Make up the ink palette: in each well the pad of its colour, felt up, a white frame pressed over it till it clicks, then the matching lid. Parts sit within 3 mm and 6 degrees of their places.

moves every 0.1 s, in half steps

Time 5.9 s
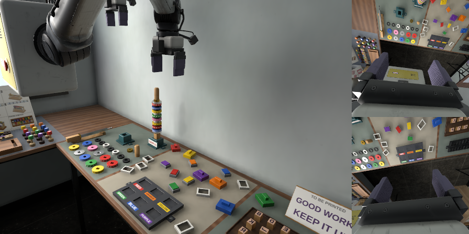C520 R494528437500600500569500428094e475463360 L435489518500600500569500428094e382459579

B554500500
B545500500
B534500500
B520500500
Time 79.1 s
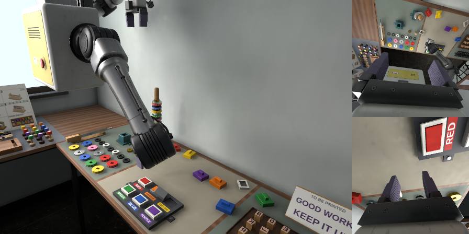C520 R467633469500600500426500433053e484570388 L451489534500600500569500428094e399459594

R495502592
R495506594500504500500
R496508591e491550588
R498514582500504500500e494540581
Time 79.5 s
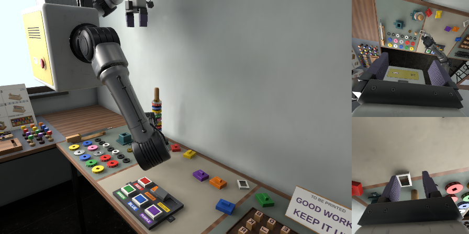C520 R466635489500600500424500435053e480583407 L451489534500600500569500428094e399459594

R498518567
R498518539
R500516511
R501510498
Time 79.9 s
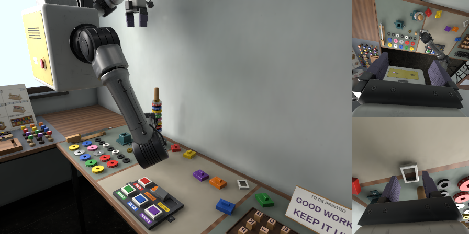C520 R466638496500600500423500436053e478587416 L451489534500600500569500428094e399459594

R501504498
R499502502
hold
hold
R500518500
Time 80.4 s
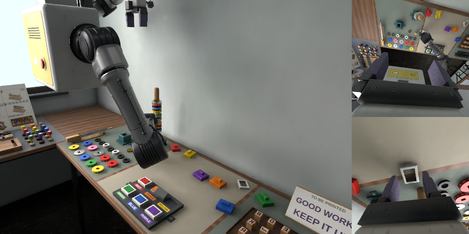C520 R466639497500600500423500436053e478588416 L451489534500600500569500428094e399459594

R501534503500500500476
R499530502
R499516502
R500506500
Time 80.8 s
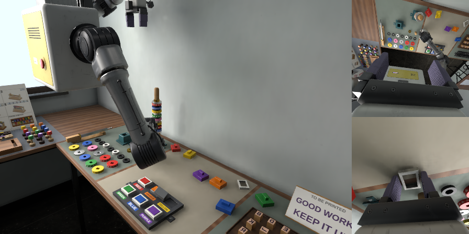C520 R466644497500600500423500436048e477589417 L451489534500600500569500428094e399459594

hold
hold
R502478486
R508456468
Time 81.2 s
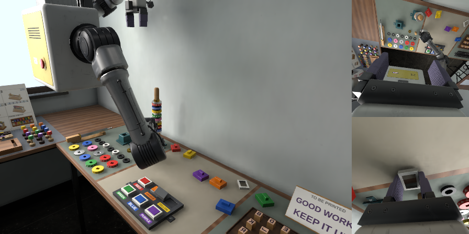C520 R466643496500600500423500436038e477588415 L451489534500600500569500428094e399459594

R516454441500498500500e527464444
R520462417e533450423
R521472404500498500500
R522480402500496500500
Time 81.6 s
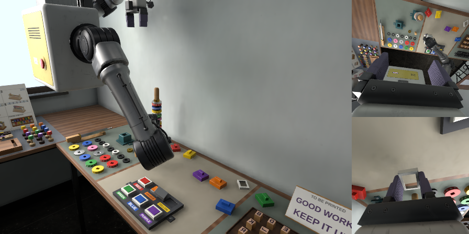C520 R470634480500600500424500435038e483578399 L451489534500600500569500428094e399459594

R522486402
R524490403498498499500
R525494401498498499500e528408429
R522496402500496500500
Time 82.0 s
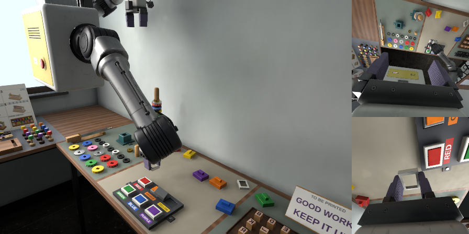C520 R475632458501600500426500433038e489560382 L451489534500600500569500428094e399459594

R523498401
R522500402499498502500
R521506411500498500500
R519512423500498500500
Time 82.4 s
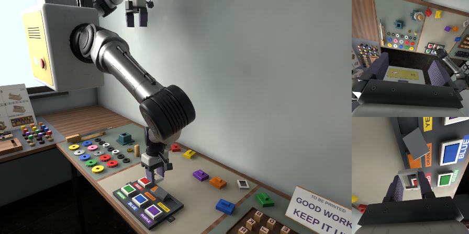C520 R480632437500600500427500432038e494538372 L451489534500600500569500428094e399459594

R512514455
R504512486
R499510502
R498510504
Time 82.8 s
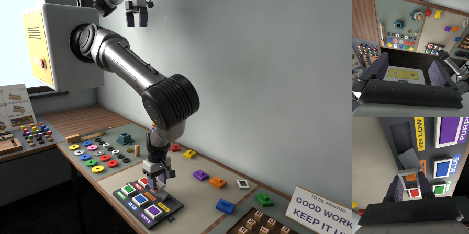C520 R482634431500600499427499431038e495534371 L451489534500600500569500428094e399459594

hold
hold
R497492503
R497476507
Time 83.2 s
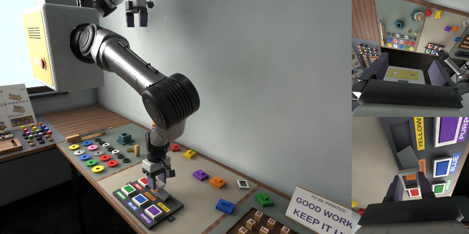C520 R482632431500600500427500431038e496533371 L451489534500600500569500428094e399459594

R503470523
R507478547
R509496572
R510512590
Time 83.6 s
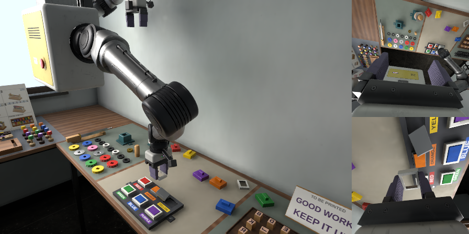C520 R483629443500600500427500431038e495539373 L451489534500600500569500428094e399459594

R512528591e482602545
R512540585e482596553
R509554563e480580548
R504562539
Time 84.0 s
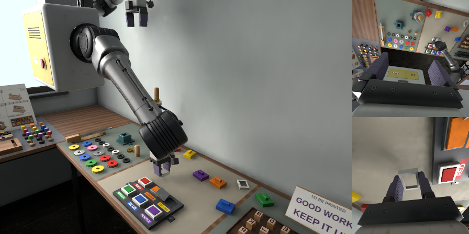C520 R485639459500600500427500431038e491559383 L451489534500600500569500428094e399459594

R502546516
R501524503
R501512498
R500506500500500500511
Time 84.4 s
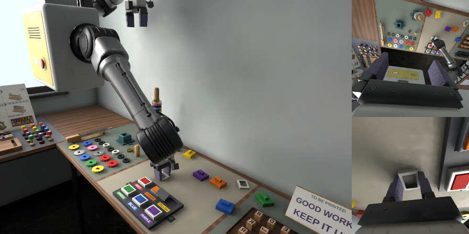C520 R486645461500600500427500431038e488564386 L451489534500600500569500428094e399459594

R500502500
hold
hold
hold
hold
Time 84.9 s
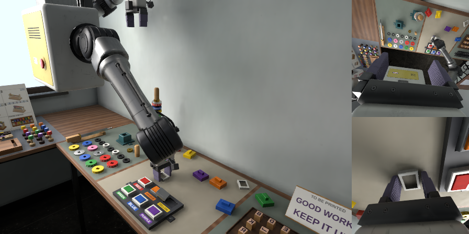C520 R486645461500600500427500431049e488565386 L451489534500600500569500428094e399459594

hold
hold
R500472496500496500500
R500444489500492500493
R503430469500486500500
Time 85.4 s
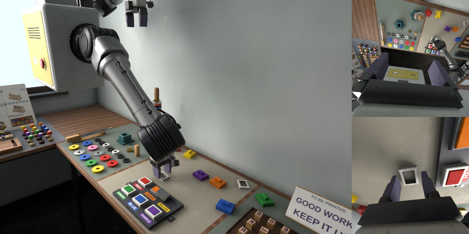C520 R485641460500600500429500430049e490561384 L451489534500600500569500428094e399459594

R503430444500484500500
R503440425500482500500
R505456412500482500500
R505472406500482500500
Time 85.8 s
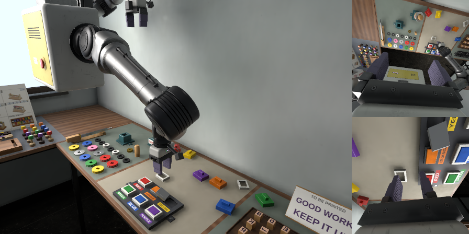C520 R487626444500600500439500420042e497538375 L451489534500600500569500428094e399459594

R506484404500482500500
R506498410499484502500
R505508426499486502500
R502514457500492500500
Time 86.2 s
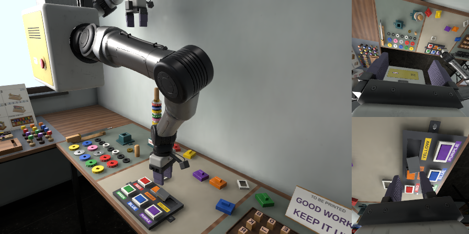C520 R488625425500600500450500414042e503517373 L451489534500600500569500428094e399459594

R499514487
R498510499
R500504500
hold
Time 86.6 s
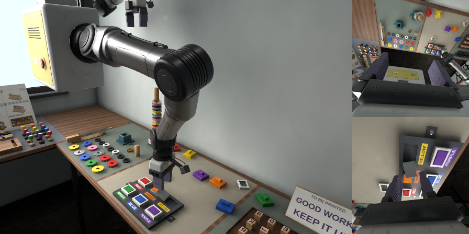C520 R488627423500600500451500413042e502518373 L451489534500600500569500428094e399459594

hold
hold
R500502500496500494500
R500502500491500485500
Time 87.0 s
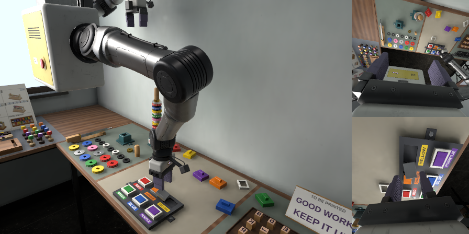C520 R488627423504600498451500413042e502519372 L451489534500600500569500428094e399459594

R499502502488500479500
R500500500486500474500
R501500498483500470500
R501500498481500469500
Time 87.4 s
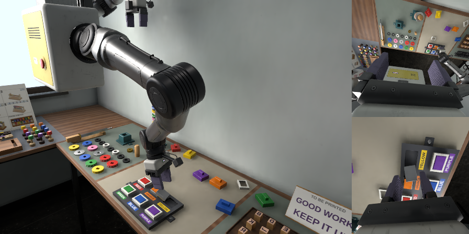C520 R488627423524596487451500413042e498527371 L451489534500600500569500428094e399459594

R500500500483500470500
R501498503484500473500
R502498501488500479500
R500502500491500485500e489530506
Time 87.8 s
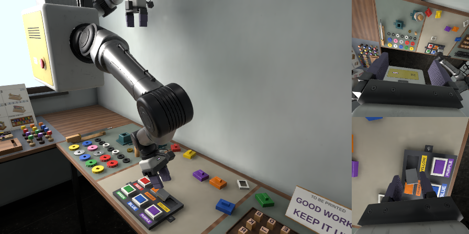C520 R488627423541588477451500413042e492538370 L451489534500600500569500428094e399459594

R504520495495500491500
R509538495
R509544495
R507540494
